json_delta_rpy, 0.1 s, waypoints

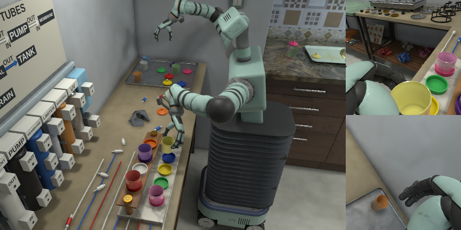R 517 -240 1142, 0 0 -100, 97 25 0, 62, tips 12 2 105, 20 77 106, 5 76 105. L 351 459 982, 43 48 -77, 80 -59 8, 46, tips 13 -10 105, 20 -69 105, 5 -68 105. Base. Camera 183 1280 1727, 15 -80 -59, -98 -18 0

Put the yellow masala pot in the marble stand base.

{"right": {"position": {"x": -0.2, "y": -0.6, "z": -0.9}, "rotation": {"roll": -0.4, "pitch": 0.0, "yaw": 0.3}, "thumb": {"thumb_x": 0.0, "thumb_y": 0.4, "thumb_z": 0.0}, "index": {"index_x": -0.1, "index_y": 0.7, "index_z": -0.1}, "middle": {"middle_x": -0.1, "middle_y": -0.1, "middle_z": 0.0}}, "left": {"position": {"x": -0.5, "y": 28.4, "z": -8.4}, "rotation": {"roll": 3.3, "pitch": 2.8, "yaw": -3.3}, "grip": 0.39, "thumb": {"thumb_x": 0.9, "thumb_y": -12.4, "thumb_z": -1.1}, "index": {"index_x": -0.9, "index_y": 6.0, "index_z": 0.3}, "middle": {"middle_x": 0.0, "middle_y": 5.5, "middle_z": -0.9}}}
